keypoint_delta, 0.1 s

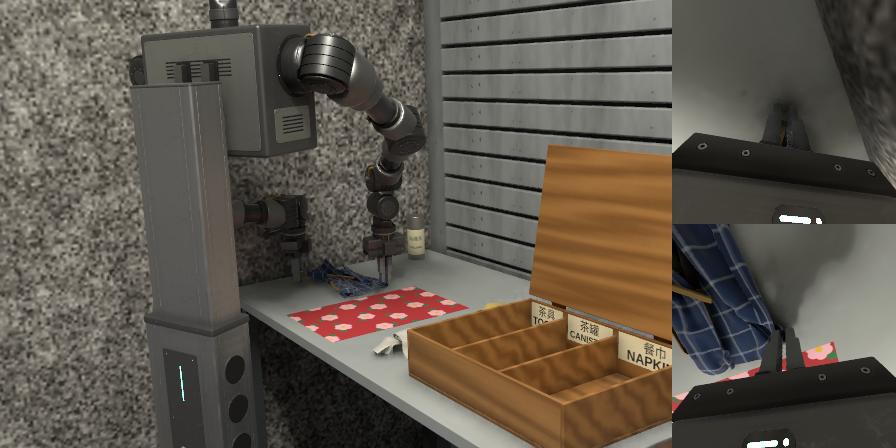R 105 610 2127, -1 100 5, 94 -1 33, 7. L -146 620 2209, 1 100 0, 26 0 97, 9. Base. Camera 639, -1 21 98, 100 6 0

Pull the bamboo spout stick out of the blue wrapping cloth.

R500500500496500499504500502 L494500498497501492503501510 B500500500
